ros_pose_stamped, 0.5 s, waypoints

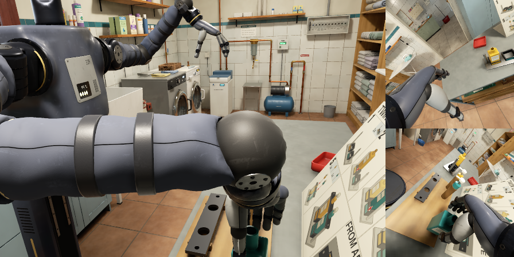R 549 -340 125, 0 0 -100, 18 98 0, 68, tips 15 5 124, 21 88 125, 4 88 125, -13 89 121, -28 91 109. L 417 446 346, 0 0 -100, -100 0 0, 96, tips 15 12 123, 21 -106 124, 4 -106 125, -13 -107 122, -28 -104 102. Base. Camera 543 -687 425, -18 93 -32, 98 17 -5
right_pose: {position: {x: 0.5493, y: -0.3395, z: 0.1252}, orientation: {x: -0.088, y: -0.996, z: 0.001, w: 0.001}}
right_gripper: {position: 0.0675}
right_thumb: {thumb_x: 0.0147, thumb_y: 0.0055, thumb_z: 0.1240}
right_index: {index_x: 0.0209, index_y: 0.0880, index_z: 0.1251}
right_middle: {middle_x: 0.0036, middle_y: 0.0880, middle_z: 0.1250}
right_ring: {ring_x: -0.0127, ring_y: 0.0892, ring_z: 0.1213}
right_little: {little_x: -0.0278, little_y: 0.0907, little_z: 0.1087}
left_pose: {position: {x: 0.4174, y: 0.4460, z: 0.3458}, orientation: {x: 0.707, y: -0.707, z: 0.000, w: 0.000}}
left_gripper: {position: 0.0960}
left_thumb: {thumb_x: 0.0150, thumb_y: 0.0120, thumb_z: 0.1231}
left_index: {index_x: 0.0211, index_y: -0.1056, index_z: 0.1242}
left_middle: {middle_x: 0.0040, middle_y: -0.1062, middle_z: 0.1253}
left_ring: {ring_x: -0.0126, ring_y: -0.1069, ring_z: 0.1215}
left_little: {little_x: -0.0282, little_y: -0.1044, little_z: 0.1022}
base: {forward: 0.0000, left: 0.0000, turn_left: 0.000}

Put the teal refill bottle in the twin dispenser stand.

right_pose: {position: {x: 0.5496, y: -0.3396, z: 0.1078}, orientation: {x: -0.089, y: -0.996, z: 0.001, w: 0.000}}
right_gripper: {position: 0.0569}
right_thumb: {thumb_x: 0.0147, thumb_y: 0.0154, thumb_z: 0.1240}
right_index: {index_x: 0.0209, index_y: 0.0790, index_z: 0.1251}
right_middle: {middle_x: 0.0036, middle_y: 0.0800, middle_z: 0.1250}
right_ring: {ring_x: -0.0127, ring_y: 0.0802, ring_z: 0.1213}
right_little: {little_x: -0.0278, little_y: 0.0827, little_z: 0.1087}
left_pose: {position: {x: 0.4172, y: 0.4464, z: 0.3458}, orientation: {x: 0.707, y: -0.707, z: 0.000, w: 0.000}}
base: {forward: 0.0002, left: 0.0000, turn_left: 0.000}
